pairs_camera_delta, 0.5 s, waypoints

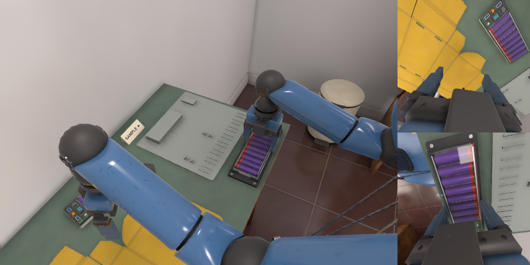R 192 29 884, 4 68 73, -88 -32 35, 77. L -178 174 619, 3 68 74, 2 -74 68, 94. Camera 717, -3 -67 -74

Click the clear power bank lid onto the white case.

R: position x=+0 y=+4 z=+5 rotation rx=+0.4 ry=-0.5 rz=+0.4 grip=-8 | L: position x=+0 y=+0 z=+0
